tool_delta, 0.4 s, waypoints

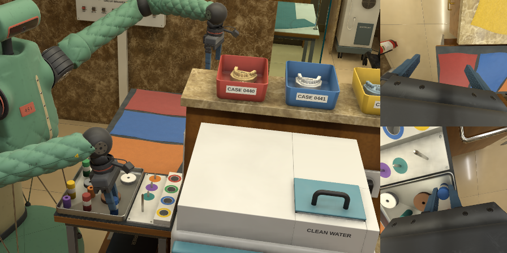R -188 952 1216, 20 98 -3, -16 0 -99, 24. L 130 815 2021, 0 100 0, -39 0 -92, 110. Base. Camera 998, 2 49 87, 100 -4 0

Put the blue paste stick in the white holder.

R528490436500500500497 L500500500500500500500 B500500500
